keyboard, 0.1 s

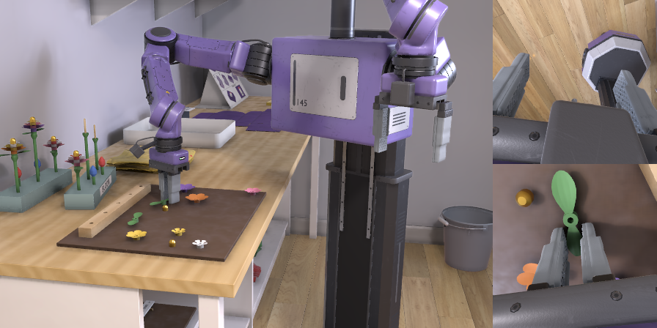R -190 461 1420, 0 100 0, -76 0 65, 18. L 269 230 964, 0 100 0, -74 0 67, 94. Base. Camera 484, 0 26 97, 100 0 0

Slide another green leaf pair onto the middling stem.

R> x1
